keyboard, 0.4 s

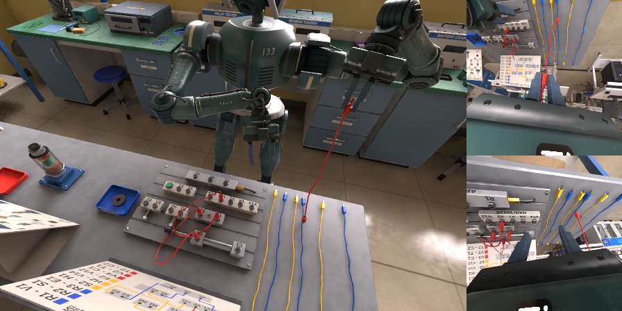R 102 554 476, 7 81 -59, 99 -1 10, 56. L 285 306 439, -36 79 -50, 82 1 -58, 13. Base. Camera 710, 1 74 67, 100 -1 0

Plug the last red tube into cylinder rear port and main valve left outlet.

R> d74 f16 s23 k2 q14 L> r45 k2 j1 x13
